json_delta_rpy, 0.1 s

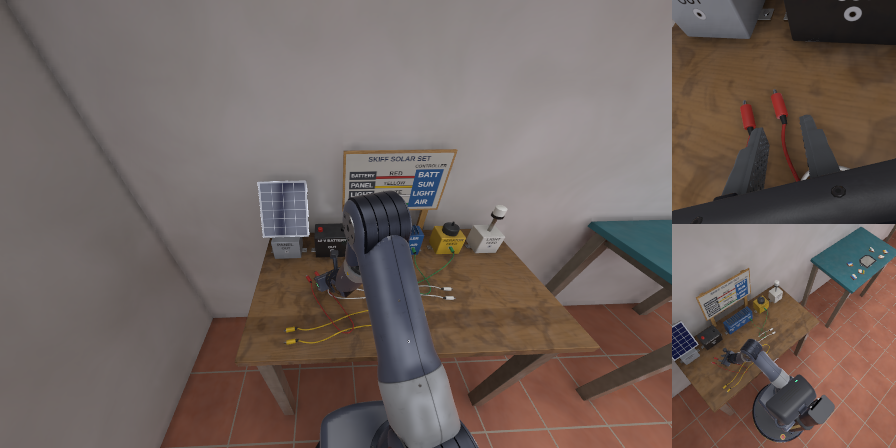R 581 168 52, 65 31 -69, 43 -90 0, 31. Base. Camera 27 150 754, 78 -4 -62, -5 -100 0

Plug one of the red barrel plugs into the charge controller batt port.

{"arm": {"position": {"x": 9.5, "y": 5.4, "z": -5.4}, "rotation": {"roll": 0.4, "pitch": -1.0, "yaw": 1.0}}}
